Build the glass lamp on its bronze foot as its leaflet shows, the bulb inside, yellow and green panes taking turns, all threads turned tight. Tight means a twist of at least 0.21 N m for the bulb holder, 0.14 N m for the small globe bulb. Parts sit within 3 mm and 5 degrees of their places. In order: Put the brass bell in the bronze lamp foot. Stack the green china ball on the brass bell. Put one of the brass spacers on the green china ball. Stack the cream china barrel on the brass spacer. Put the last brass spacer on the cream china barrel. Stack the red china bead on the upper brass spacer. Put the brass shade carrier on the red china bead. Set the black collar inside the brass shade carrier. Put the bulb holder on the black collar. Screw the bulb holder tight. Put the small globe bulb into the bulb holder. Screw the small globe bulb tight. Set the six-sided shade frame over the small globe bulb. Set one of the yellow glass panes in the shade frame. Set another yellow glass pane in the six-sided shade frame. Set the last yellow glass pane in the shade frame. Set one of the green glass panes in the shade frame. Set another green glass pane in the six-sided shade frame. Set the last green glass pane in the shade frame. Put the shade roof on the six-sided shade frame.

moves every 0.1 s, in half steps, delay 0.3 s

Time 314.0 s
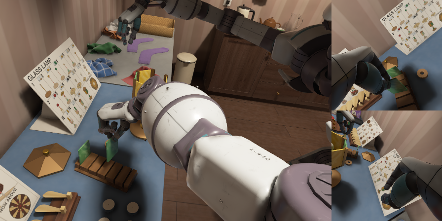C537 R466606511494600494431491429003t521541653i524575655m509554593e593578554 L473633384491600502596509475000t521447652i525434653m509446580e541550271

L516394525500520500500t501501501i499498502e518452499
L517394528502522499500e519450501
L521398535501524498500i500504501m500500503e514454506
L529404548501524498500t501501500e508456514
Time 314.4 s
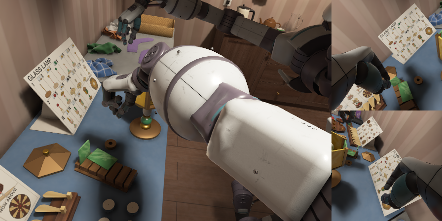C537 R466606511494600494431491429003t521541653i524575655m509554593e593578554 L477611388492600503592509461000t520449652i525431654m508446587e546538270

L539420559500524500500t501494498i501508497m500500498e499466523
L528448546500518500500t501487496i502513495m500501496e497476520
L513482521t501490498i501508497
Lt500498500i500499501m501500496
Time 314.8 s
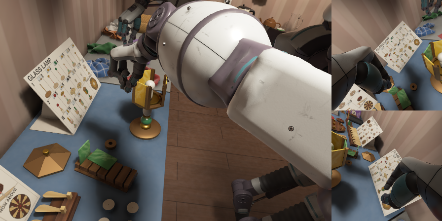C537 R466606511494600494431491429003t521541653i524575655m509554593e593578554 L482591396493600504584508447000t521450653i525433656m508446593e549529271

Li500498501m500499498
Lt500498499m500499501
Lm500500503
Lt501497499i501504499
